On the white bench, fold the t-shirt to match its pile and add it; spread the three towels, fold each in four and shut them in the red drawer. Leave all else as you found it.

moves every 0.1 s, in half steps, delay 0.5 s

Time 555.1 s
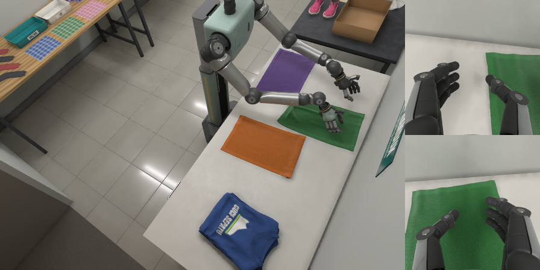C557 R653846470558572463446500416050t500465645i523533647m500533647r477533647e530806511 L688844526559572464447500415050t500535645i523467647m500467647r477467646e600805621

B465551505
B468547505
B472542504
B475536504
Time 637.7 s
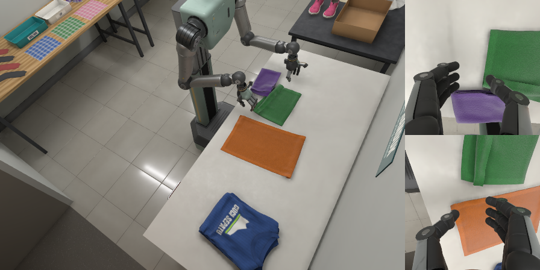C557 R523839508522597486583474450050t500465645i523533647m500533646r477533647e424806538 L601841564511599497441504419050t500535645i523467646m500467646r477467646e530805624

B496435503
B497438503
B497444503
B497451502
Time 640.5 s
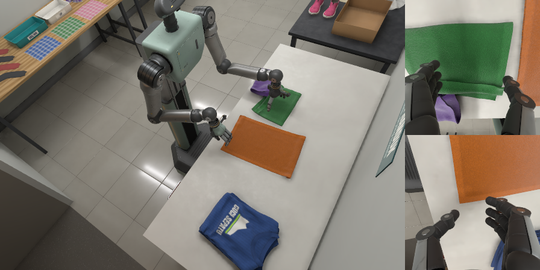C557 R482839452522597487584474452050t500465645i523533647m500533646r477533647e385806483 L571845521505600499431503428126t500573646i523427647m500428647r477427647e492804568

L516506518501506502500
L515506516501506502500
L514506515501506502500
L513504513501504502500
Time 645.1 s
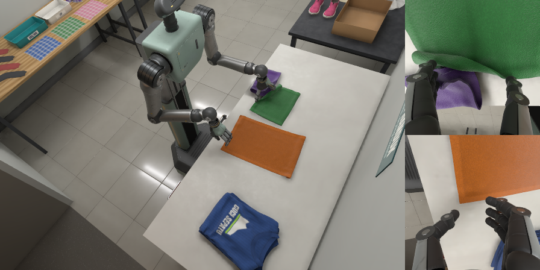C557 R482839452522597487584474452050t500465645i523533647m500533646r477533647e385806483 L554851548515598511423518440126t500576645i523426647m500425647r477426646e474807596

L497474499497498502500
L499478498496496500500
L500484493494492499500
L503486486494490499500
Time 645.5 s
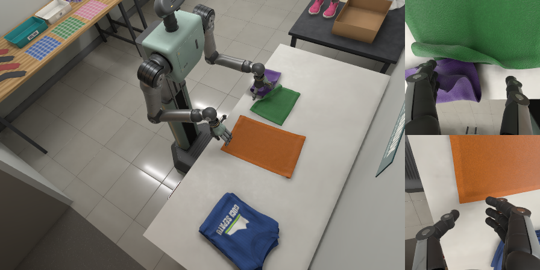C557 R482839452522597487584474452050t500465645i523533647m500533646r477533647e385806483 L552848549514598511422518439126t500576645i523426647m500425647r477426646e471807595

L506486480494492499500
L509488473494492499500
L510490467494492499500
L511492465496492500500
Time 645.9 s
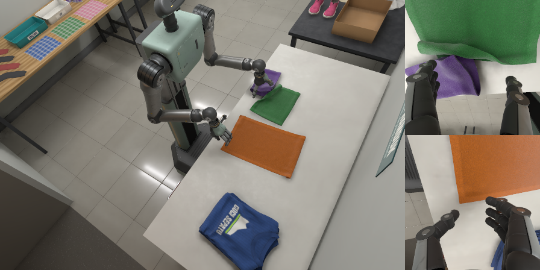C557 R482839452522597487584474452050t500465645i523533647m500533646r477533647e385806483 L552843548513599508424515436126t500576645i523426647m500425647r477426646e471807592

L513492461494490499500
L512492456494492499500
L514494455494492499500
L516494451494492499500
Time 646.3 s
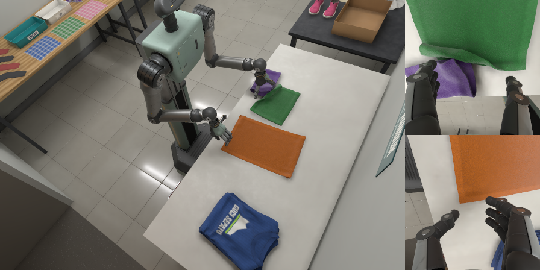C557 R482839452522597487584474452050t500465645i523533647m500533646r477533647e385806483 L554840542513599504429513431126t500576645i523426647m500425647r477426646e474807588

L516496451494494499500
L509498470497496499500
hold
hold
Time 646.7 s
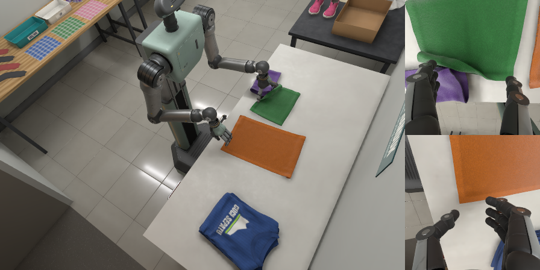C557 R482839452522597487584474452050t500465645i523533647m500533646r477533647e385806483 L557839534513599502433510427126t500576645i523426647m500425647r477426646e479807583

hold
hold
L507502515507498496500
L516506525513498491500
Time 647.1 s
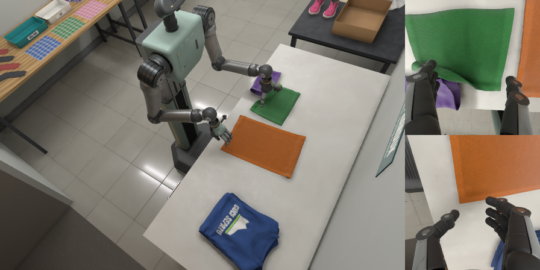C557 R482839452522597487584474452050t500465645i523533647m500533646r477533647e385806483 L560839526514599500436509424126t500576645i523426647m500425647r477426646e483807580

L519508530516498492500
L518510531516496492500
L516514528516496492500
L513516525515496490500
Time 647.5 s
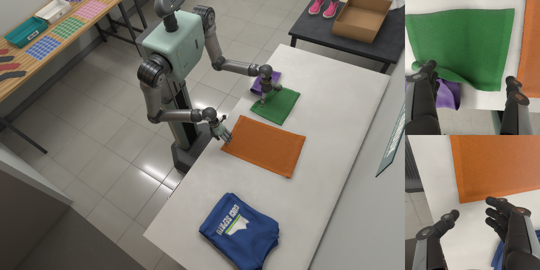C557 R482839452522597487584474452050t500465645i523533647m500533646r477533647e385806483 L560839527514599500436509424126t500576645i523426647m500425647r477426647e484806581

L512516523513498491500
L511518521512498492500
L504524521
L496532524
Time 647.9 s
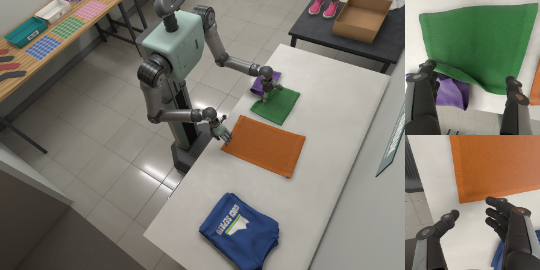C557 R482839452522597487584474452050t500465645i523533647m500533646r477533647e385806483 L565841533520597513439523424126t500576645i523426647m500425647r477426647e492804589

L492534524500500500500
L496526524
L504514524
L513504527
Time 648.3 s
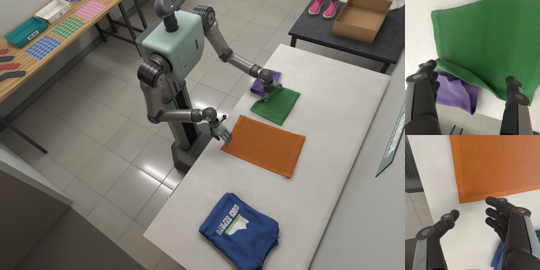C557 R482839452522597487584474452050t500465645i523533647m500533646r477533647e385806483 L568845538526594523442534426126t500576645i523426647m500425647r477426647e496802595

L518498531
L523496535
L525494539
L526494540
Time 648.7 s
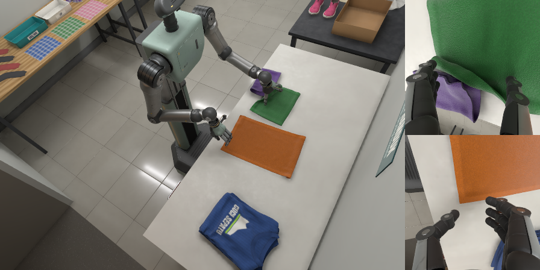C557 R482839452522597487584474452050t500465645i523533647m500533646r477533647e385806483 L567852543525594523442534426126t500576645i523426647m500425647r477426647e493802599

L527494538
L527494538
L528494537
L529494538
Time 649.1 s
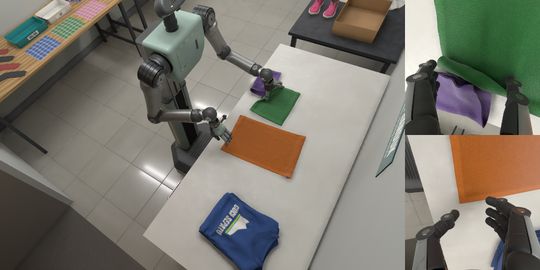C557 R482839452522597487584474452050t500465645i523533647m500533646r477533647e385806483 L573852551525594523442534426126t500576645i523426647m500425647r477426646e492802600

L529494538
L529494538
L528496537
L527498538
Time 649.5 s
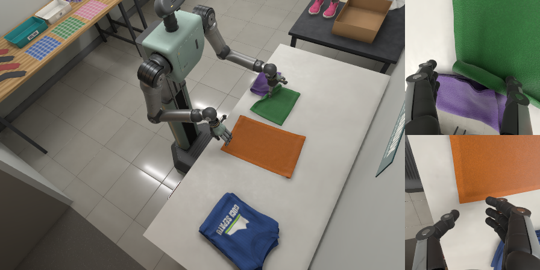C557 R482839452522597487584474452050t500465645i523533647m500533646r477533647e385806483 L579851560525594523442534426126t500576645i523426647m500425647r477426647e491803600

L528500539
L526500536
L514498522
hold
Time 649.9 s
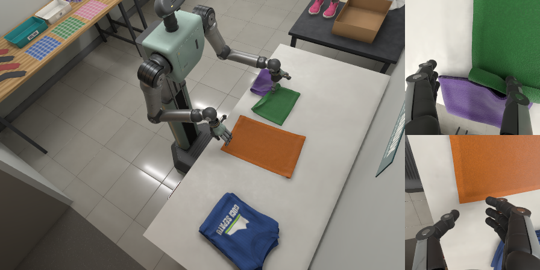C557 R482839452522597487584474452050t500465645i523533647m500533646r477533647e385806483 L586850568525594523442534426126t500576645i523426647m500425647r477426647e492802600

hold
hold
hold
hold
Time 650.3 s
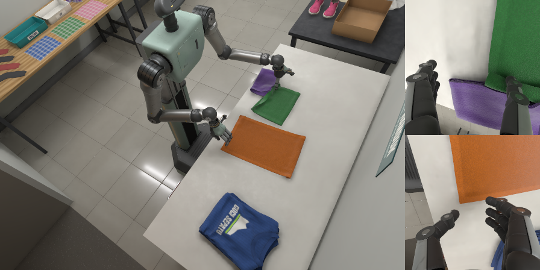C557 R482839452522597487584474452050t500465645i523533647m500533646r477533647e385806483 L591851575525594523442534426126t500576645i523426647m500425647r477426647e494802599

L506498513
L515498526
L512492533
L503488534
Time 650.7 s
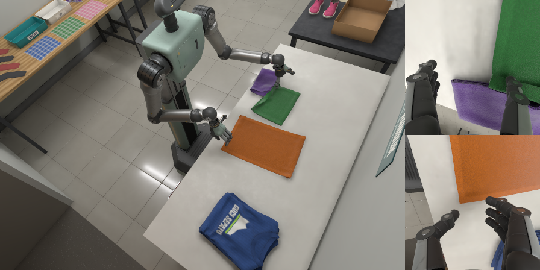C557 R482839452522597487584474452050t500465645i523533647m500533646r477533647e385806483 L591850575525594523442534426126t500576645i523426647m500425647r477426647e493802599

L493488530
L485490529
L473492529
L463494531
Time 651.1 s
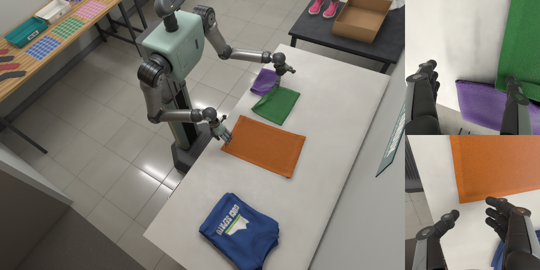C557 R482839452522597487584474452050t500465645i523533647m500533646r477533647e385806483 L593850581525594523442534426126t500576645i523426647m500425647r477426647e494802599

L462496529
L463496528
L470488519
L478476510
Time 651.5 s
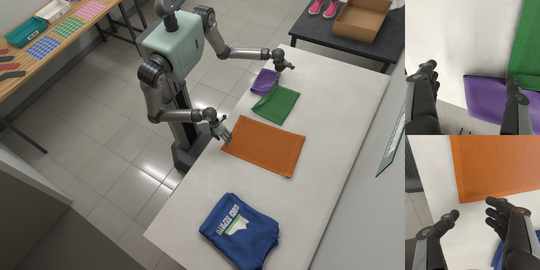C557 R482839452522597487584474452050t500465645i523533647m500533646r477533647e385806483 L589848587525594523442534426126t500576645i523426647m500425647r477426647e489803601

L485464503
L486458497e497504492
L487464491498500501500e499506479
L489474486494500502500e499506472
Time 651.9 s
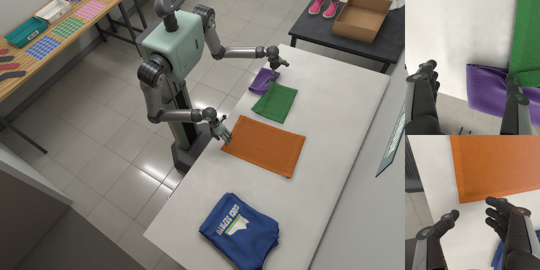C557 R482839452522597487584474452050t500465645i523533647m500533646r477533647e385806483 L583847592526594523442534426126t500576645i523426647m500425647r477426647e481804603

L491478475492502503500e503506467
L492480462491502504500
L492482450491500504500
L493484441489500502500
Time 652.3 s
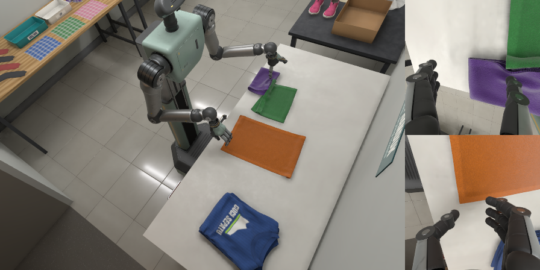C557 R482839452522597487584474452050t500465645i523533647m500533646r477533647e385806483 L580840592525594522442533425126t500576645i523426647m500425647r477426647e480805601

L492486429489502502500
L492486422489502502500
L493488412491500504500
L495490403491500504500
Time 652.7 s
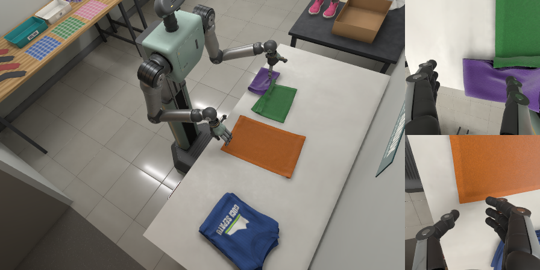C557 R482839452522597487584474452050t500465645i523533647m500533646r477533647e385806483 L578835582523596515441526423126t500576645i523426647m500425647r477426647e480806594

L496494398491502504500
L497496402489502502500
L498496437
hold
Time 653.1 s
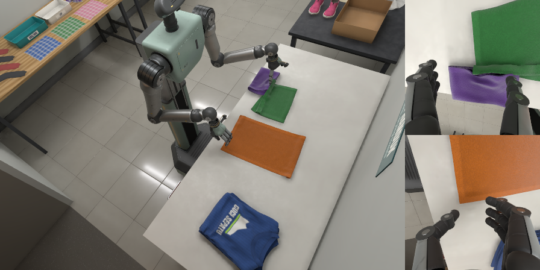C557 R482839452522597487584474452050t500465645i523533647m500533646r477533647e385806483 L577833564521597507440519422126t500576645i523426647m500425647r477426647e483807587

hold
hold
hold
hold
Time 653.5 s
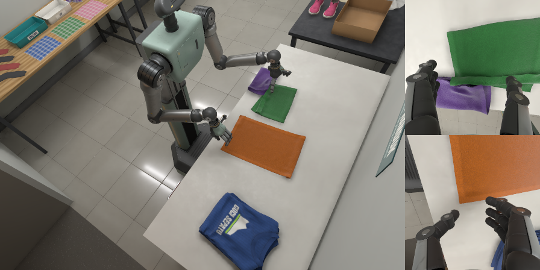C557 R482839452522597487584474452050t500465645i523533647m500533646r477533647e385806483 L577833547520598502439514422126t500576645i523426647m500425647r477426647e487806580

L496502486499500503500t500497500i500504500m500504500r500504500
L490506473499502503500t500493500i500507500m500508500r500507500
L489508469499502503500t500490500i500510500m500510500r500510500
L489510472500502504500t500490500i500510500m500510500r500510500
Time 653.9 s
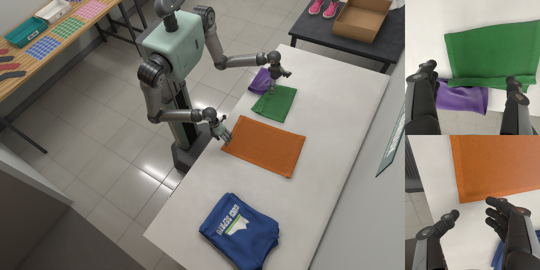C557 R482839452522597487584474452050t500465645i523533647m500533646r477533647e385806483 L577833547520598502439514422126t500576645i523426647m500425647r477426647e487806580

L490510470499502506500t500491500i500510500m500510500r500511500
L492510472498502504500t500493500i500511500m500511500r500511500
L492510472499504503500t500494499i500511500m500511500r500511500
L490510473500504504500t500494499i500511500m500511500r500511500
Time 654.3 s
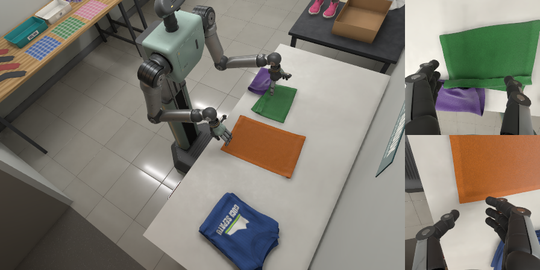C557 R482839452522597487584474452050t500465645i523533647m500533646r477533647e385806483 L576834542517598501438512423115t500568646i523435647m500435647r477435647e488806579

L488510474499502506500t500493499i500511500m500511500r500511500
L489510476499502506500t500492500i500511500m500511500r500512500
L491512475t500491500i500511500m500511500r500512500
L490512478499502503500t500490500i500511500m500511500r500511500
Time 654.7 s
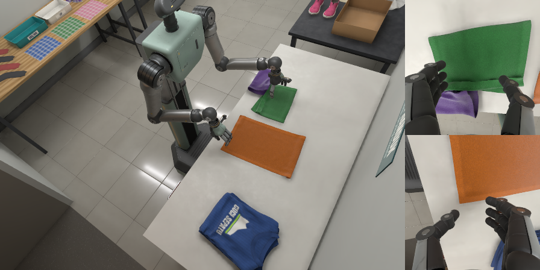C557 R482839452522597487584474452050t500465645i523533647m500533646r477533647e385806483 L574837536515599501436510424097t500560646i523446647m500446647r477446647e489805576

L490512480499502506500t500490500i500505500m500505500r500505500
L491514482499504506500t500490500i500505500m500505500r500504500
L492514484498504504500t500490500
L492514484498502504500t500490500
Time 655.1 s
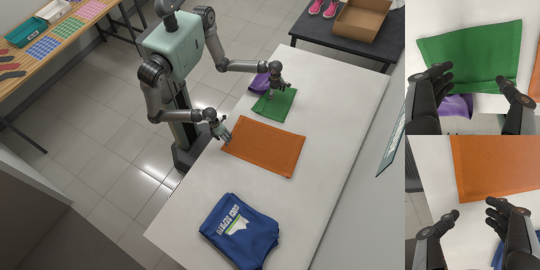C557 R482839452522597487584474452050t500465645i523533647m500533646r477533647e385806483 L572840530511599500434507425074t500551645i523460647m500460647r477461647e490805573

L490514485500502504500t500495499i500504499m500504499r500504499
L490516485t500499500i500501500m500501500r500501500
L491518487501502502500t500498500
L490520488499502503500t500498500i500499500r500499500
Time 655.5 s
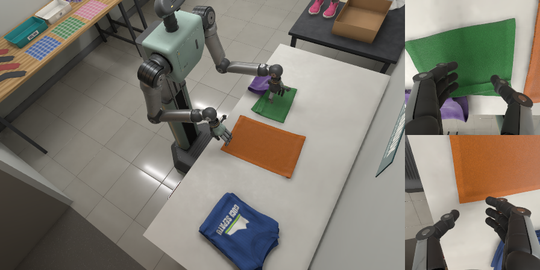C557 R482839452522597487584474452050t500465645i523533647m500533646r477533647e385806483 L571843526507600499432504426057t500541645i523466647m500466647r477466647e489805571

L490520488499502503500
L490520488499500503500
L492520488500502504500
L494518490
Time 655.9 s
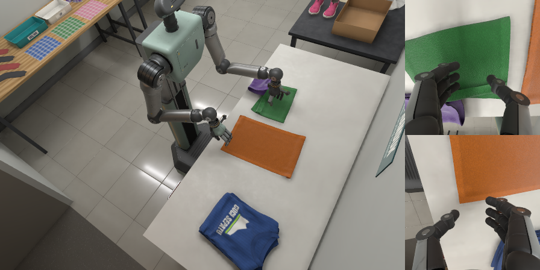C557 R482839452522597487584474452050t500465645i523533647m500533646r477533647e385806483 L569847523504600500431503427052t500537645i523467647m500467647r477468647e490805569

L495518492501502502500
L495516496501502502500
L494514502499500503500
L493514504
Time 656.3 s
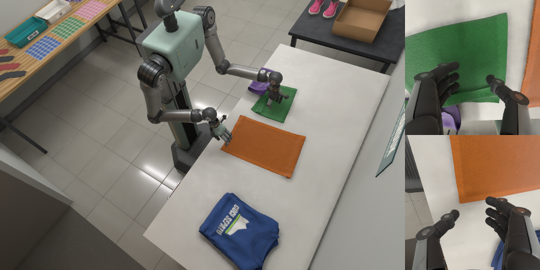C557 R482839452522597487584474452050t500465645i523533647m500533646r477533647e385806483 L567851520502600500430501428051t500536645i523467647m500467647r477467646e490804568

L488512508500500500500
L483510511
L482506512
L483502514
